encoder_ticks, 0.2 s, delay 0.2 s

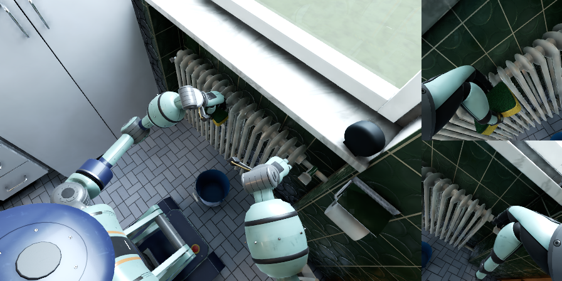R joints 127 36 -99 97 -92 81 -119, 570 -132 853, 0 0 -100, 100 0 0, 96, tips 15 -12 123, 21 106 124, 4 106 125, -13 107 122. L joints 73 27 -36 92 38 -100 32, 658 202 767, 11 0 -99, -99 1 -11, 45, tips 15 -13 125, 21 -73 126, 4 -72 126, -13 -68 122. Torso joints 21. Camera 269 -204 1554, 31 36 -88, 75 -66 0
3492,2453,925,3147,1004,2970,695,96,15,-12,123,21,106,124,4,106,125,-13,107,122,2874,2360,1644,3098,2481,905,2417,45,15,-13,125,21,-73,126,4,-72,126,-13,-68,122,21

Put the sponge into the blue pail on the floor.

3492,2453,925,3147,1004,2970,696,96,15,-12,123,21,106,124,4,106,125,-13,107,122,2858,2378,1656,3147,2495,876,2432,29,15,-21,124,21,-70,126,4,-70,125,-13,-66,122,21
